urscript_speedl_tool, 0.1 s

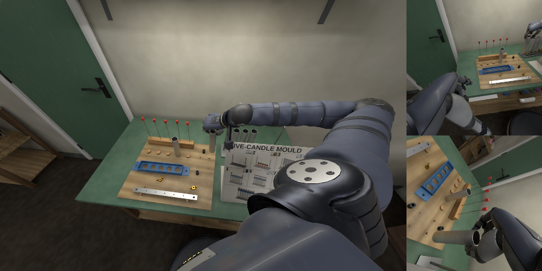R 45 455 443, 13 90 41, -95 0 30, 16, tips 15 25 124, 15 67 125, 7 44 63, -10 41 57, -21 41 51. L -480 357 13, 49 87 4, 9 0 -100, 72, tips 15 12 123, 16 -105 124, 6 -43 74, -10 -40 66, -22 -39 60. Base. Head -35 47. Camera 690, 0 73 68, 100 0 0

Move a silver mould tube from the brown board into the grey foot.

speedl(in_tool([-0.081, -0.213, 0.000, 0.33, -0.04, 0.70]), a=5) # right
rq_move(253) # right
set_thumb([0.000, 0.000, 0.000]) # right
set_index([0.000, 0.000, 0.000]) # right
set_middle([0.000, 0.000, 0.000]) # right
set_ring([0.000, 0.000, 0.000]) # right
set_little([0.000, 0.000, 0.000]) # right
speedl(in_tool([0.000, 0.000, 0.000, 0.00, 0.00, 0.00]), a=5) # left
rq_move(65) # left
set_thumb([0.000, 0.000, 0.000]) # left
set_index([0.000, 0.000, 0.000]) # left
set_middle([0.000, 0.000, 0.000]) # left
set_ring([0.000, 0.000, 0.000]) # left
set_little([0.000, 0.000, 0.000]) # left
set_base([0.000, 0.000, 0.00])
set_head([0.00, 0.00])
